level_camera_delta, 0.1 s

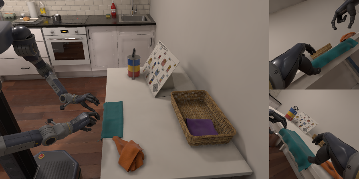R -214 685 707, 51 75 42, 54 -66 53, 54, tips 15 12 124, 24 81 125, 6 81 125, -10 40 66, -22 39 60. L -252 755 930, 83 47 -31, -44 88 17, 61, tips 15 -9 124, 24 -85 125, 7 -85 126, -10 -40 66, -21 -39 60. Base. Camera 1604, 0 55 83, 100 0 0

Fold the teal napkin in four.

R515492509490490505501t500499500i500500500m500501500r500500500l500500499 L504506484499499498505t500503500i500498500m500497500r500500500l501500499
